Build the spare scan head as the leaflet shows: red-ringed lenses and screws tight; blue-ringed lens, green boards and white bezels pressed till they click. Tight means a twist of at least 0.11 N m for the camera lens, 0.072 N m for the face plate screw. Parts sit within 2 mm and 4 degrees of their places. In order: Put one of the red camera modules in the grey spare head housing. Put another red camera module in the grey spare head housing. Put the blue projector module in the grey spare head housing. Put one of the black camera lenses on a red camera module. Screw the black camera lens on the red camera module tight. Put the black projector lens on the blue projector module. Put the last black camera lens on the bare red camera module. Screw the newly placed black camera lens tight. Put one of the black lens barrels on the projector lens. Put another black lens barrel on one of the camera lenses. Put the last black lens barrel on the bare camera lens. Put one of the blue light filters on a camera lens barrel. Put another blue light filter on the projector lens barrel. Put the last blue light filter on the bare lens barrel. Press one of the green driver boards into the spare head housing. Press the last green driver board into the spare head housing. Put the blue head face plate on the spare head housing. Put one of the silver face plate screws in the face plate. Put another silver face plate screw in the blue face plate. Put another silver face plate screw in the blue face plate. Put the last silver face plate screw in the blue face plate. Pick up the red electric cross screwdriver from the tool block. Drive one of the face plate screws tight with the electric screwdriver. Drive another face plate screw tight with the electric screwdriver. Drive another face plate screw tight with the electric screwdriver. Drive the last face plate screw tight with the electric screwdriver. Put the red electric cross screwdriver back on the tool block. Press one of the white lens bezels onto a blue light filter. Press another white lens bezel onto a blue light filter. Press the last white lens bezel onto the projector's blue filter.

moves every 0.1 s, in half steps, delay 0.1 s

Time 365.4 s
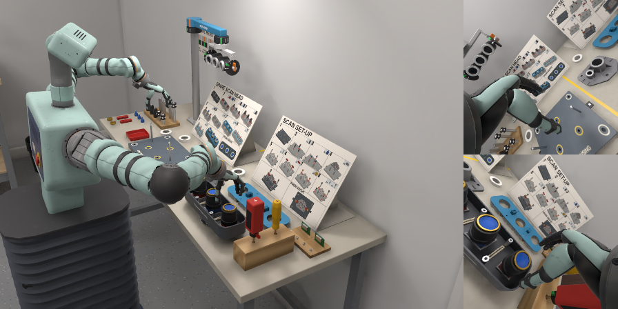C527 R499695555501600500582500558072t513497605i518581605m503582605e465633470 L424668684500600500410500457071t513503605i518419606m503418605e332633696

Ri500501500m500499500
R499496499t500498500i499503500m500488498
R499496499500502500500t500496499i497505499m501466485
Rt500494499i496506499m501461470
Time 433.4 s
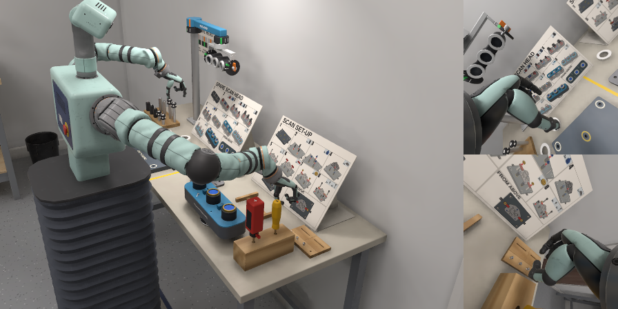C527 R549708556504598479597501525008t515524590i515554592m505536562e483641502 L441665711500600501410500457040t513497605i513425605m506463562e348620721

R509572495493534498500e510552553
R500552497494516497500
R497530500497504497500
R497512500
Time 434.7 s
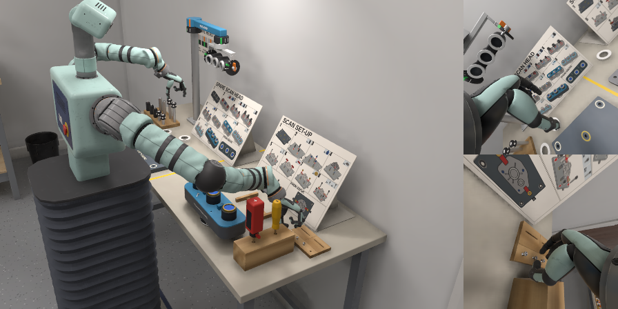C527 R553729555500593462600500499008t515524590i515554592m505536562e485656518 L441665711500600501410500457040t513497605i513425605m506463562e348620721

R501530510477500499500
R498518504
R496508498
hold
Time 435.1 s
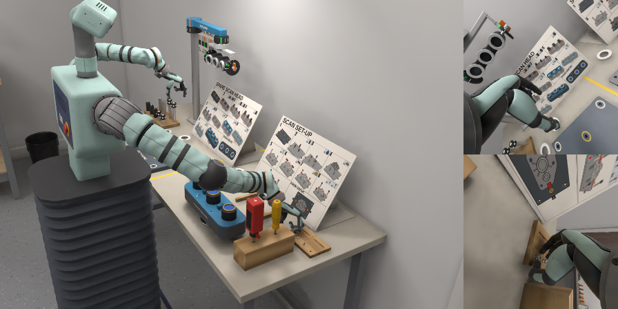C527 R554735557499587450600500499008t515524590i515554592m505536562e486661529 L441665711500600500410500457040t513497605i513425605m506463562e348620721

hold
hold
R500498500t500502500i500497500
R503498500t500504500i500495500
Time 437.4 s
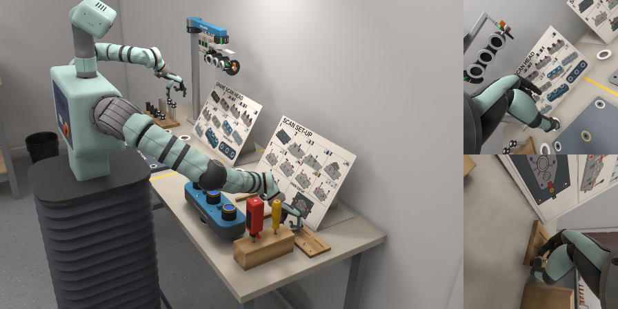C527 R554735557500587451600500499001t514529590i516547591m506537557e486661529 L441665711500600500410500457040t513497605i513425605m506463562e348620721

R499490499
R496472498500494500500
R493452498503486500500
R484432501508468500500e502448431
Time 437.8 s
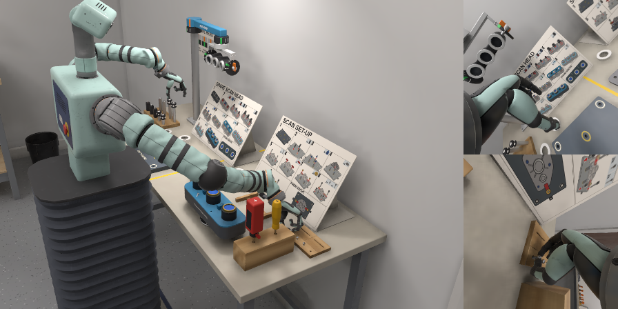C527 R554732557501587450600500501001t514529590i516547591m506537557e486660527 L441665711500600500410500457040t513497605i513425605m506463562e347620721

R470414506513450502500
R453410511514442506500
R443412514514440506500
R437420517514440509500
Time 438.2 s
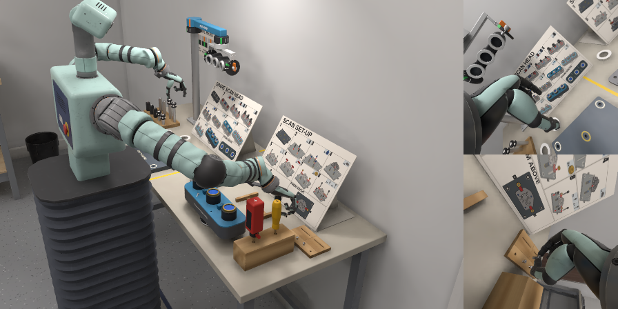C527 R548715559515591460594500534000t514529590i516547591m506537557e485646508 L441665711500600500410500457040t513497605i513425605m506463562e347620721

R434428520512438510500
R435440521512438510500
R437450520512440513500
R440464517509440516500
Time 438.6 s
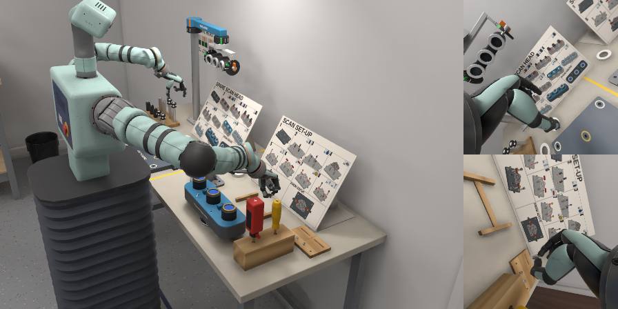C527 R534700564524595478568500573000t514529590i516547591m506537557e479629495 L441665711500600500410500457040t513497605i513425605m506463562e348620721

R440474517509438516500
R441484519506440516500
R441494521506440516500
R440506523505440517500
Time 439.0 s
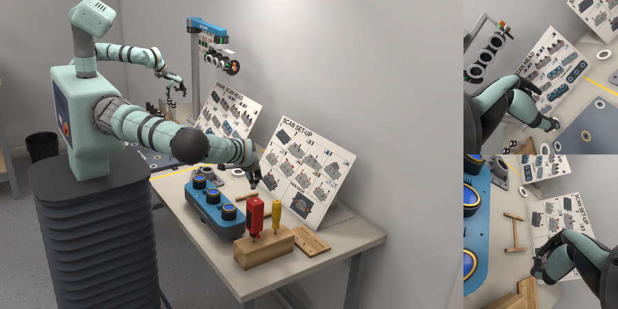C527 R521694568520598493529501596000t514529590i516547591m506537557e475618491 L441665711500600501410500457040t513497605i513425605m506463562e348620721

R438516524504440516500
R442530523501438516500
R450540519498440515500
R465548513497446514500
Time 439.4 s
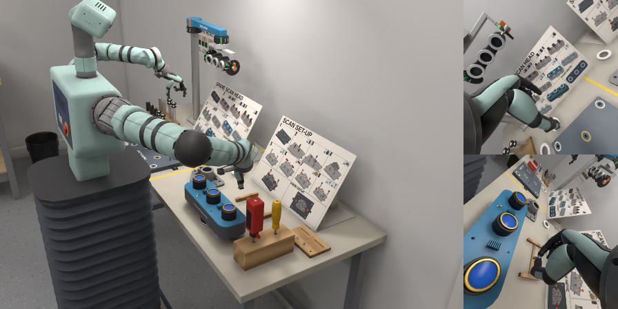C527 R508698573510600501483501598000t514529590i516547591m506537557e478623493 L441665711500600501410500457040t513497605i513425605m506463562e348620721

R480550508495454513500
R490546504497472508500
R496534501500490503500
R497518500
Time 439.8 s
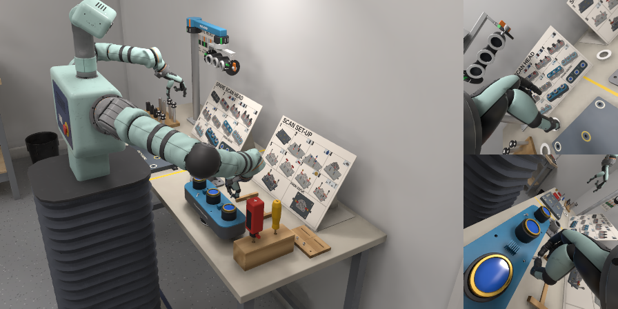C527 R503710575500600500451500587000t514529590i516547591m506537557e482635500 L441665711500600501410500457040t513497605i513425605m506463562e348620721

hold
hold
hold
R506506497
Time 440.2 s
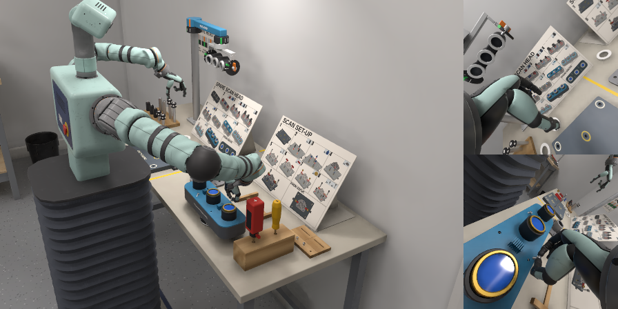C527 R502712575500600501450500587000t514529590i516547591m506537557e482636501 L441665711500600501410500457040t513497605i513425605m506463562e348620721

R509514498
R503512500
R499506501
R496504501e505498506
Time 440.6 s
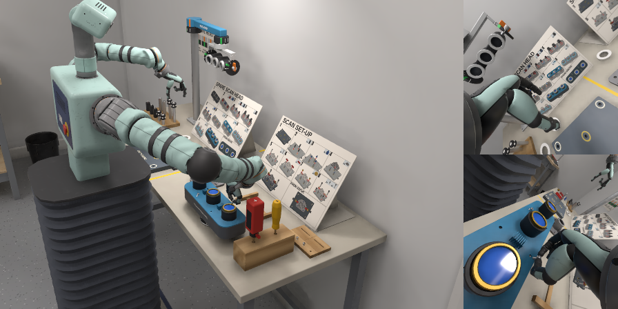C527 R504715575500600500451500587000t514529590i516547591m506537557e483638501 L441665711500600500410500457040t513497605i513425605m506463562e348620721

R493502501
R494500503
R496500501
hold
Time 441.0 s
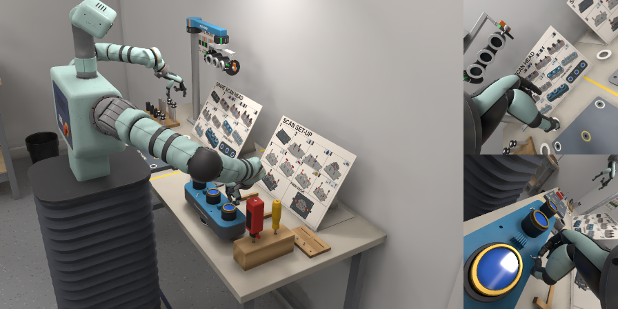C527 R503716576500600500450500587000t514529590i516547591m506537557e483638502 L441665711500600501410500457040t513497605i513425605m506463562e348620721

R496500498
R494502500
hold
R496498498
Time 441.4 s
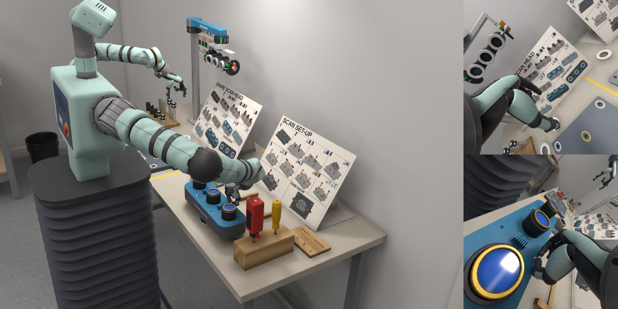C527 R502717576500600500451500587000t514529590i516547591m506537557e483638502 L441665711500600501410500457040t513497605i513425605m506463562e348620721

R494498497
R493498495
R493498495
R493498495
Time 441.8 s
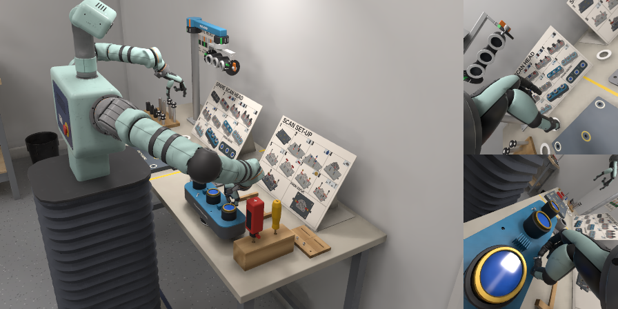C527 R502717575500600500451500587000t514529590i516547591m506537557e483638502 L441665711500600500410500457040t513497605i513425605m506463562e348620721

hold
hold
hold
R500498500
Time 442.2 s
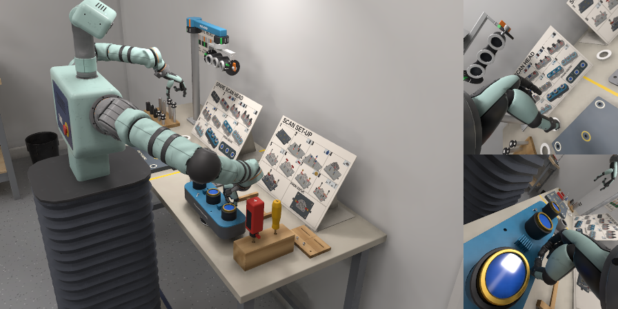C527 R501717575500600500451500587000t514529590i516547591m506537557e482638501 L441665711500600501410500457040t513497605i513425605m506463562e348620721

hold
R500498500
R499500499
hold
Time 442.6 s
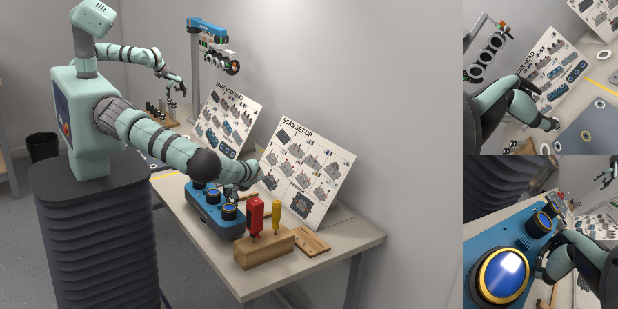C527 R501717575500600500451500587000t514529590i516547591m506537557e482638501 L441665711500600500410500457040t513497605i513425605m506463562e348620721

hold
hold
R497498497
hold
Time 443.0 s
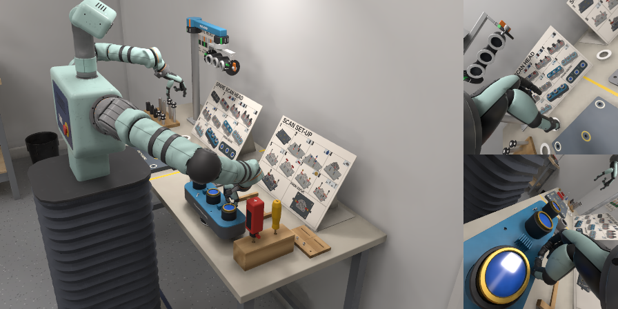C527 R501718575500600500451500587000t514529590i516547591m506537557e482639501 L441665711500600500410500457040t513497605i513425605m506463562e348620721

hold
Rt500501500
hold
hold
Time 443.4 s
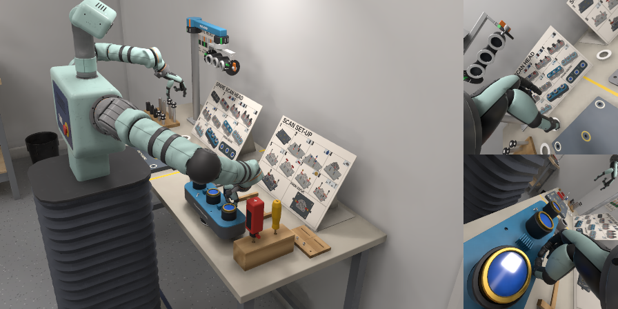C527 R501718575500600500451500587000t515530590i516546591m506536557e482639501 L441665711500600501410500457040t513497605i513425605m506463562e348620721

Rt500499500i500502500m500500501
Rt500496501i499506501m500499503
Rt500495501i499508501
Ri499507501m500499503
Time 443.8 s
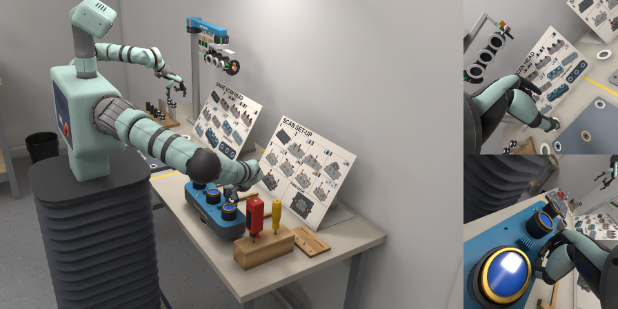C527 R501718575500600500451500587000t515529590i516548591m506536558e482639501 L441665711500600500410500457040t513497605i513425605m506463562e348620721

Rt500497500m500501503
hold
hold
hold
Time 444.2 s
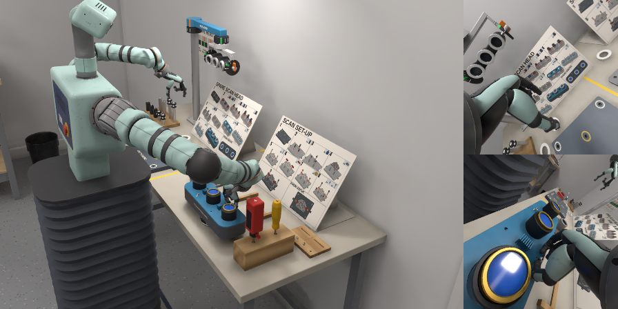C527 R501718575500600500451500587008t515524590i515555592m506536562e482639501 L441665711500600500410500457040t513497605i513425605m506463562e348620721

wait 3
R497494500
R497476500
R500458500
R507460502
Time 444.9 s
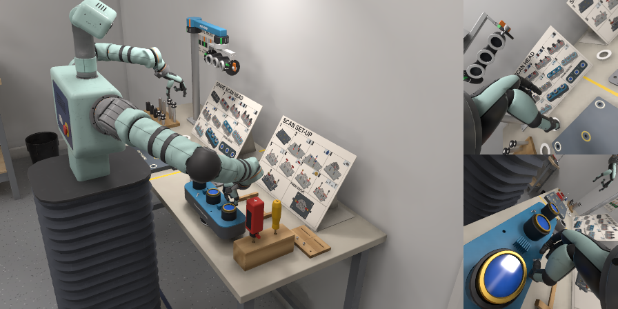C527 R501714575500600500451500587009t515524590i515555592m506537562e482637501 L441665711500600500410500457040t513497605i513425605m506463562e348620721

R513468505499498501500
R511482503
hold
hold
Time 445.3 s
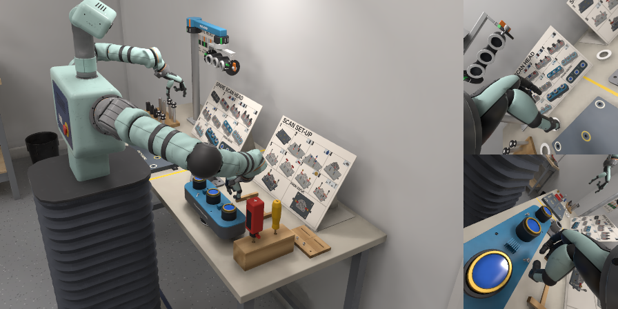C527 R503709575500600500450500586009t515524590i515555592m506537562e483634501 L441665711500600500410500457040t513497605i513425605m506463562e348620721

hold
Rt500503500i500497500
Rt500505500i501495500
R497496500i501495500
Ri501495500
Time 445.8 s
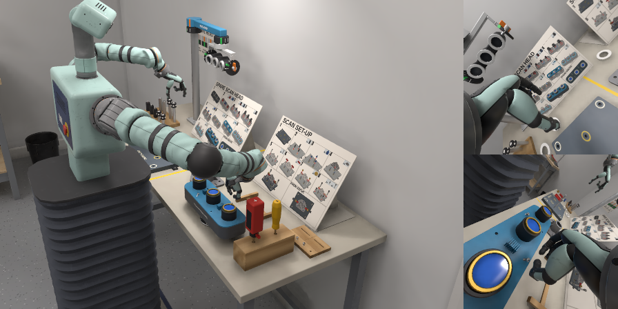C527 R503709575500600500450500586004t515527590i515552592m506537562e483634501 L441665711500600501410500457040t513497605i513425605m506463562e348620721

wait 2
Rt500498500i500499499
Rt500500499i500498498m500500498
Rt501500500i499500500m499500500
Rt500501500i500499500
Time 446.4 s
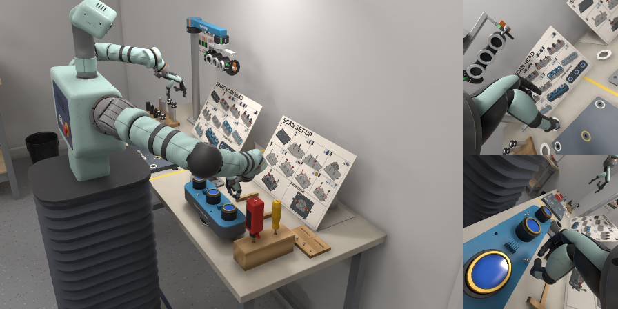C527 R503709575500600500450500587000t515529590i516547591m506537562e483634501 L441665711500600501410500457040t513497605i513425605m506463562e348620721

Rt500502500i500499500m500500499
Rt500501500i500501500m500500501
R499498499t500502500
R500502500m500500501
R501506504
R503510506
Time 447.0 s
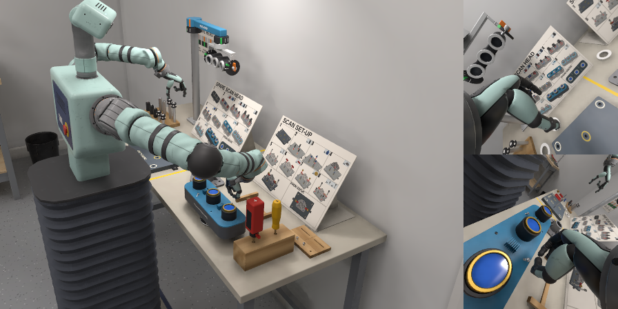C527 R503710576500600500450500587000t515531590i516548591m505536563e483635501 L441665711500600501410500457040t513497605i513425605m506463562e348620721

R504514507501502499500
R503516506
R501516504
R500516503
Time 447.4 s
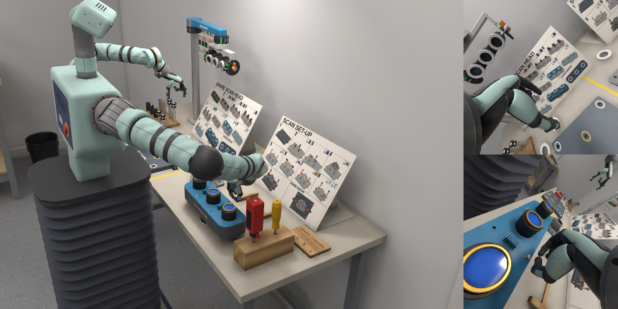C527 R505714577500600500451500587000t515531590i516548591m505537562e484637503 L441665711500600500410500457040t513497605i513425605m506463562e348620721

R497514500
R497510500
R499506499
hold
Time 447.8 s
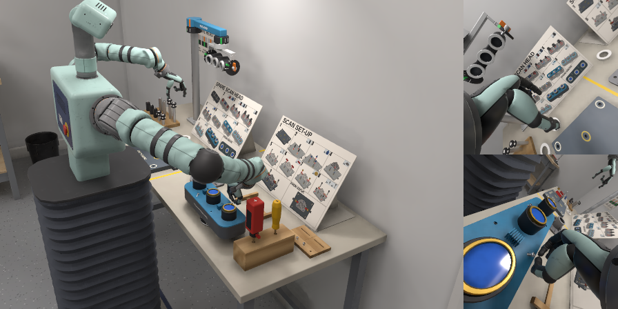C527 R505717578500600500451500587000t515531590i516548591m505537562e484640504 L441665711500600501410500457040t513497605i513425605m506463562e348620721

hold
hold
R496496498
R494496497
R493498495
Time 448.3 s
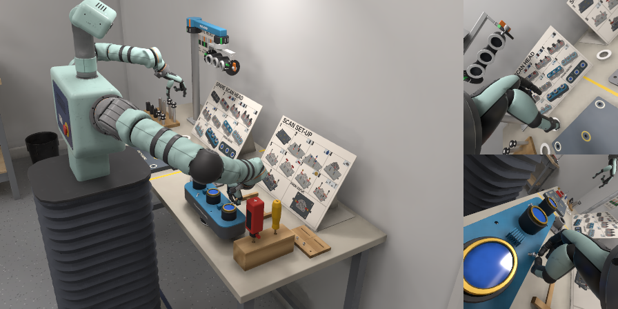C527 R504717577500600500451500587000t515531590i516548591m505537562e484640504 L441665711500600500410500457040t513497605i513425605m506463562e348620721

R493498495
R495496494
R495496494
hold
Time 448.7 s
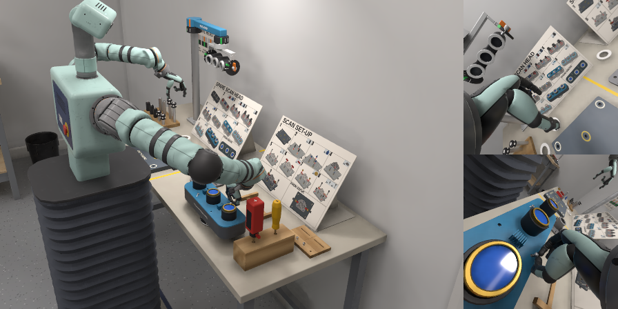C527 R503717576500600500451500587000t515531590i516548591m505537562e483640503 L441665711500600501410500457040t513497605i513425605m506463562e348620721

R499496499
R501496501
R503494503
hold
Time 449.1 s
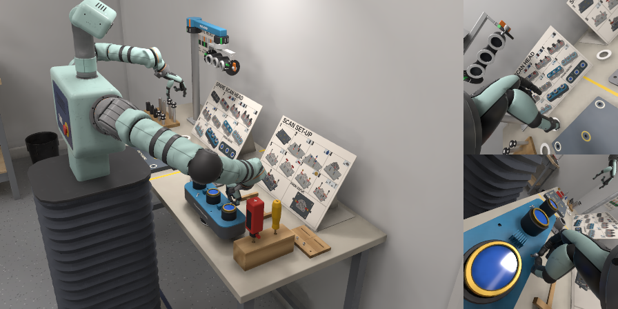C527 R504717576500600500451500587000t515531590i516548591m505537562e483640503 L441665711500600501410500457040t513497605i513425605m506463562e348620721

R499492501
R499490501
R499490499
R499492499
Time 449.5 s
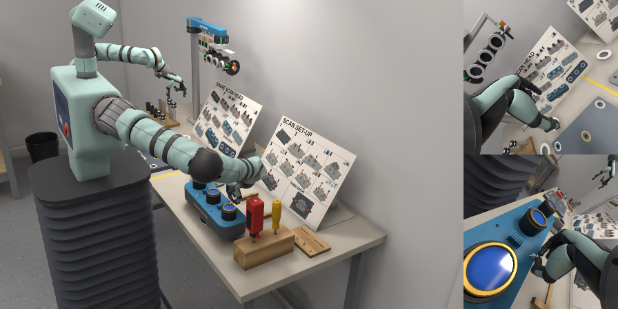C527 R504716577500600500451500587000t515531590i516548591m505537562e483639503 L441665711500600500410500457040t513497605i513425605m506463562e348620721

R499492499
hold
R497496500
hold
hold
